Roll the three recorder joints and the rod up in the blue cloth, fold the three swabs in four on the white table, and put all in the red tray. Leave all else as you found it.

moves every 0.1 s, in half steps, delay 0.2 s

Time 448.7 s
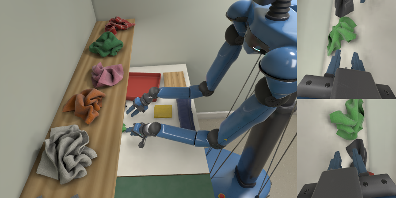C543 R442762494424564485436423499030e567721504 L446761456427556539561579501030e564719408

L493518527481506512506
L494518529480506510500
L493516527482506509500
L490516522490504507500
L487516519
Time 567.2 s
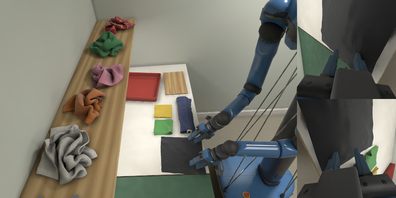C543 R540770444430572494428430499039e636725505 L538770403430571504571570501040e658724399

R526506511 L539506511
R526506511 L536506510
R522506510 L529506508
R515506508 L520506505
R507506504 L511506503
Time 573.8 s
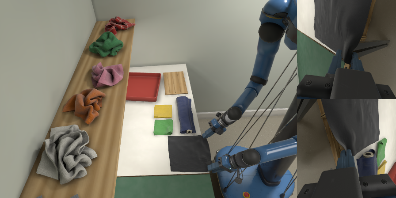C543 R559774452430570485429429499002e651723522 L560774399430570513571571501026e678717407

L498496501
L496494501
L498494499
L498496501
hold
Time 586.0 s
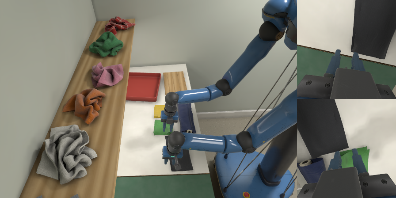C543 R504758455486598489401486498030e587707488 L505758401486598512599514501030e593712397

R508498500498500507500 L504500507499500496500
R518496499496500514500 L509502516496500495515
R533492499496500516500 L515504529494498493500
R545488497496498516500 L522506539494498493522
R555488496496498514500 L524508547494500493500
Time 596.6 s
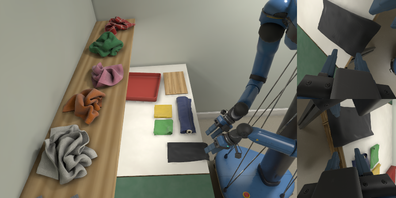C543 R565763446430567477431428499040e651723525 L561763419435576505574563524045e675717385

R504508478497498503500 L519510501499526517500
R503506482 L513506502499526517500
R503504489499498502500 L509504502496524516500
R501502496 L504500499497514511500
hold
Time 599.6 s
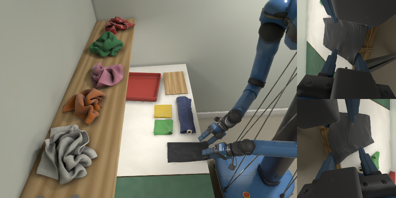C543 R556770440427564475434425499059e647725518 L556770419423560521561579501038e678717393

hold
R500500500
hold
hold
hold
R504502499500500500489 L502502501500500500489
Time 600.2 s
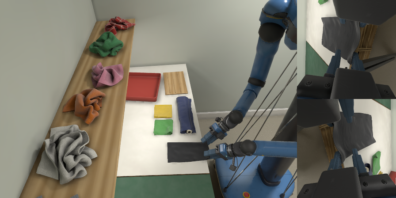C543 R557771440427564475434425499030e647724519 L557771418423560521561579501030e679717392

R506504500500500500479 L506504500500500500479
R508504500 L508506500
R508506500500500500472 L509506502500500500470
R508506500 L509506502
R506506500 L506506500
hold
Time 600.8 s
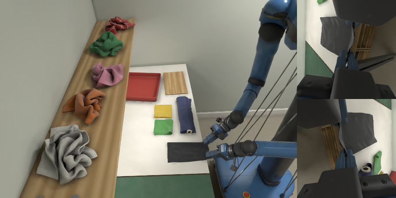C543 R559772440427564475434425499002e647724519 L559772419423560521561579501002e680716392

L502502499
hold
hold
hold
R496490499500502494500 L496490501500500492500
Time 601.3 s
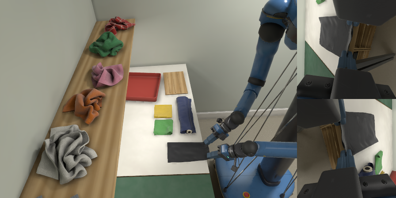C543 R559773440427564475434425499002e647724520 L560773419423560521561579501002e680716391

R491480498503504489500 L490480501499500482500
R485472500504504486500 L485470500498498480500
R484470501504502486500 L483466499500498479500
R483472499502502485500 L485472498500500479500
R485476500501502481500 L485476500500500479500
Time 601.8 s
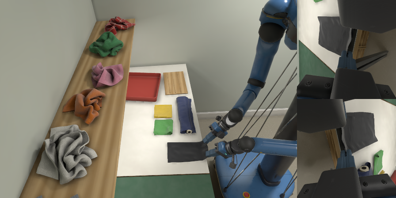C543 R557768440432570478428430499002e646725517 L558768419430569520571571501002e677717392

R485480500500500479500 L485480500501500481500
R485484500501500481500 L485484500501500481500
R483484499501500481500 L484484501500500479500
R481484499500500479500 L481484499500500479500
R477484499502500479500 L475484499500500479500
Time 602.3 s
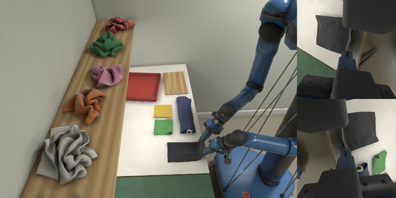C543 R552762440447582478416446499002e640726508 L553762419447582520584554501002e663723396

R473484500501500477500 L471484500500500477500
R466484499501500475500 L466484499499500475500
R463484501501500475500 L465484500501500475500
R462488499501500477500 L463486501501500475500
R462492499500500477500 L462492499500500477500
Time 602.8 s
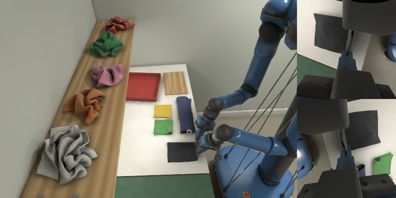C543 R544758439467592479406466498002e626724498 L545758418466592520594535501002e641726399

R462494499500500479500 L462494499500500479500
R465496500501500483500 L462496499501500483500
R465498500500502485500 L462498499500500485500
R462500499500502485500 L465500500500500485500
R462500499500500485500 L465500500500500485500
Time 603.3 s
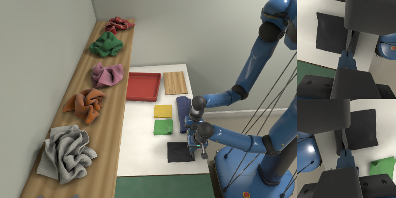C543 R534756439484596479401484499002e610719491 L534757418484596521599516501002e620723401

R462500499500500485500 L462502499500500485500
R460508499502500485500 L460508499500500485500
R460516499502500485500 L458516500500500485500
R465518500500500485500 L465518500500500485500
R473518500500500487500 L473516500500500485500
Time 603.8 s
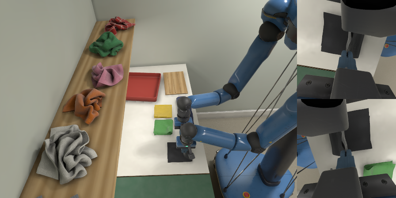C543 R524758439498598479400497499002e598713487 L524758418497598521600503501002e606719401

R485510500500500492500 L487510500
L498502499
hold
hold
hold
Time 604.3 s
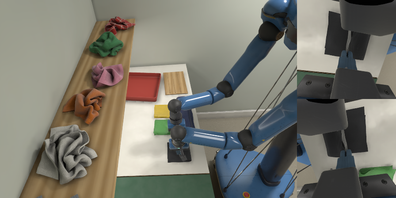C543 R519761439506598479400505499002e588707484 L519761418504598521600495501002e596714402

hold
hold
R494504500 L494504500501500496500
R487510500498500499500 L488510501502500493500
R477516500 L479516500500500492500
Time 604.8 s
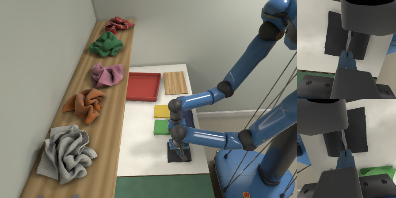C543 R519761439506598479400505499002e589707484 L519761418505598521600495501002e596714402

R471522502496500499500 L473522500500500492500
R469522501496500499500 L471524500500500494500
R471522500498500499500 L475524499500500494500
R477520499 L477520499500500494500
R481520499499502498500 L479518500
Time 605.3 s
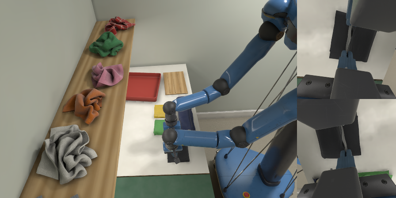C543 R512766439507597476400507498002e582702484 L513767418513597521599487501002e587708402

R484516501 L484516501499500498500
R487510500499500498500 L487512500499500496500
R494506500
hold
L502500499
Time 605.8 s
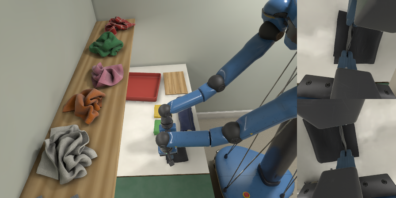C543 R507771439509597476400509499002e574694482 L508772418517596521598483501002e577700402

hold
hold
hold
R500500500500500500511 L500500500500500500511
hold
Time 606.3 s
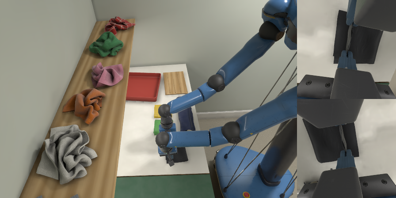C543 R507771439509597476400509499002e574693482 L508772418517596521599483501002e577700402

hold
hold
hold
hold
hold
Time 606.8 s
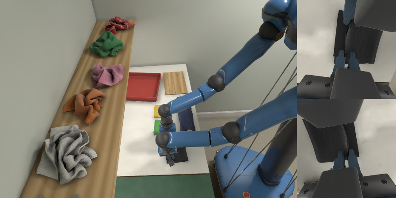C543 R507771439509597476400509499013e574693482 L508772418517596521599483501013e577700402

hold
R498498501501500502500 L498498501501500502500
R494498500500500506500 L494498500500500506500
R489500499500500508500 L490500501500500508500
R485500500500500508500 L485500500500500508500
R481498499499500511500 L479496500499500511500
R477496500500500513500 L475494499500500513500
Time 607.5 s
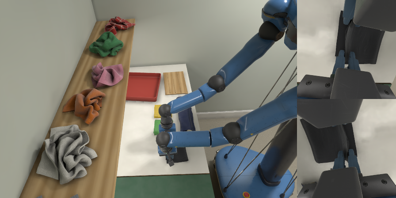C543 R505771439504597476400504499013e575694482 L506772418512597521599487501013e578701402

R477492500500500513500 L477492500500500513500
R479488500500500515500 L481488499500498513500
R485486500500500513507 L487484498500500515506
R496480499499500511500 L496480493500500515500
R503472503500500508513 L502474487500500513513
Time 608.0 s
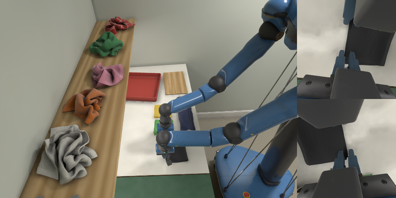C543 R499769439493597476400492499013e577697482 L500769418501598521600499502013e580703402

R507466504500500508500 L507466481500500513500
R507464502500500508507 L508464479500500515509
R507464504500500506500 L508466477500500515500
R505468503500500506507 L506470479500500513507
R505478503500500508500 L504478484500500513500
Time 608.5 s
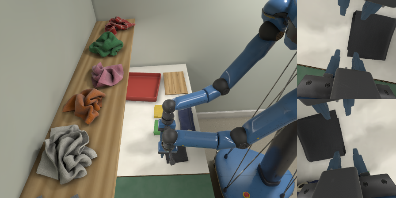C543 R500762440485596476401485499033e583703484 L501762414489597521599511501033e588709400

R504488501500500506500 L502488491501500510500
L501494498
hold
L500500500
hold
